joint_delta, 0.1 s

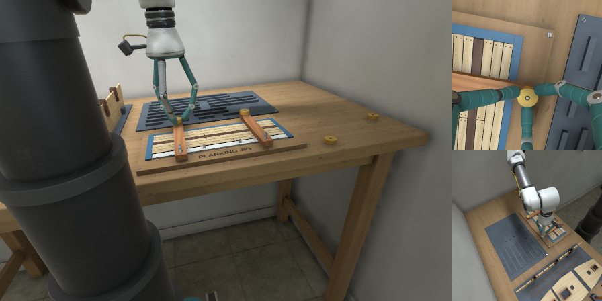R joints 56 46 -92 115 -123 77 -87, 324 -122 864, 0 0 -100, 94 -34 0, 19, tips 0 -16 198, 16 7 199, -13 8 199. Torso joints 527. Base. Camera -242 -130 1070, 86 -17 -49, -23 -97 -6

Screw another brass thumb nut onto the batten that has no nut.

R447502564502482533831485t500511496i482492494m515491494 B500500500
